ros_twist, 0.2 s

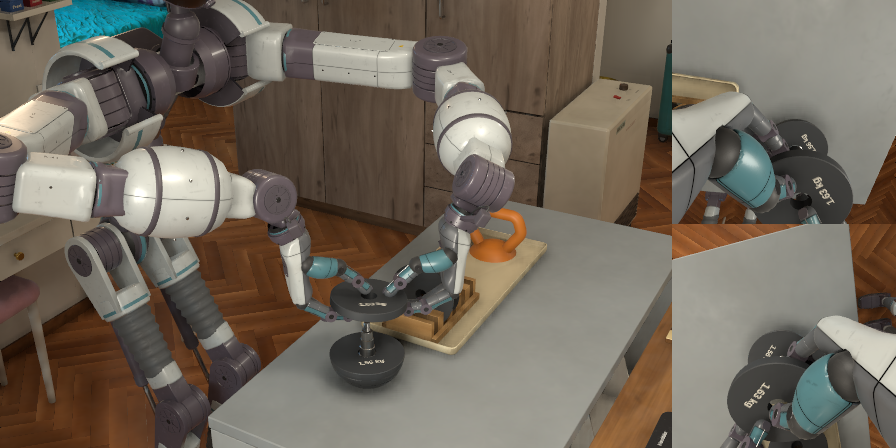R 632 -187 171, 65 61 -45, -33 -31 -89, 22, tips 21 38 153, 34 81 156, 10 81 156. L 685 -137 160, -67 -63 -39, -28 -27 92, 12, tips 20 -43 152, 29 -75 154, 5 -76 155. Base. Camera 1369 -1358 1004, -49 75 -45, 84 54 -3

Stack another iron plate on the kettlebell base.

right_twist: {linear: {x: -0.044, y: -0.040, z: -0.021}, angular: {x: -0.06, y: 0.06, z: -0.02}}
right_gripper: {position: 0.007}
right_thumb: {thumb_x: 0.000, thumb_y: 0.000, thumb_z: 0.000}
right_index: {index_x: 0.000, index_y: -0.011, index_z: -0.006}
right_middle: {middle_x: 0.001, middle_y: -0.006, middle_z: -0.003}
left_twist: {linear: {x: -0.006, y: -0.006, z: -0.011}, angular: {x: 0.14, y: -0.16, z: -0.01}}
left_gripper: {position: 0.000}
left_thumb: {thumb_x: 0.000, thumb_y: 0.000, thumb_z: 0.000}
left_index: {index_x: 0.000, index_y: 0.000, index_z: 0.000}
left_middle: {middle_x: 0.000, middle_y: 0.000, middle_z: 0.000}
cmd_vel: {linear: {x: 0.000, y: 0.000}, angular: {z: 0.00}}
